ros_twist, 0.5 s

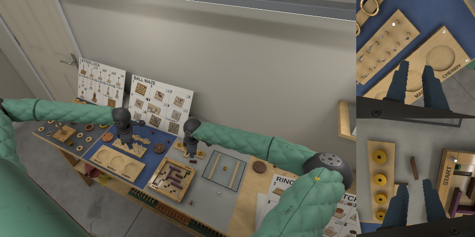R 688 28 90, 0 0 -100, -94 -33 0, 22. L 565 324 142, 0 0 -100, -82 -57 0, 21. Base. Camera 148 -210 989, 59 34 -73, 47 -88 -4

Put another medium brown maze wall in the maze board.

right_twist: {linear: {x: 0.005, y: -0.009, z: -0.081}, angular: {x: 0.00, y: 0.00, z: -0.03}}
right_gripper: {position: 0.022}
left_twist: {linear: {x: 0.000, y: 0.000, z: 0.000}, angular: {x: 0.00, y: 0.00, z: 0.00}}
left_gripper: {position: 0.021}
cmd_vel: {linear: {x: 0.000, y: 0.000}, angular: {z: 0.000}}
